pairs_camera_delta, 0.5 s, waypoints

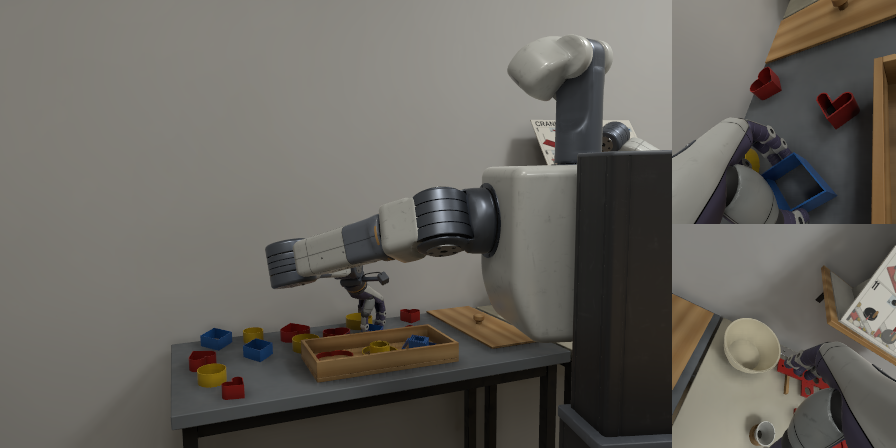R 657 -26 1367, 3 99 11, -6 -11 99, 96, tips 15 -12 123, 21 106 124, 4 106 125, -13 107 122, -28 104 102. L 104 295 1437, 2 99 11, -57 10 -82, 52, tips 15 -11 124, 24 -78 125, 7 -78 125, -10 -41 66, -21 -39 59. Base. Camera 1281, -3 -99 -11

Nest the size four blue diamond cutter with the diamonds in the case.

R: position x=+0 y=+0 z=+0 | L: position x=-1 y=-15 z=-2 grip=-17 thumb thumb_x=+1 thumb_y=-11 thumb_z=-1 index index_x=+0 index_y=+6 index_z=-1 middle middle_x=+0 middle_y=+5 middle_z=-1 ring ring_x=+0 ring_y=+0 ring_z=-4 little little_x=+1 little_y=-1 little_z=-5 | base forward=+0 left=+0 turn_left=+0.0
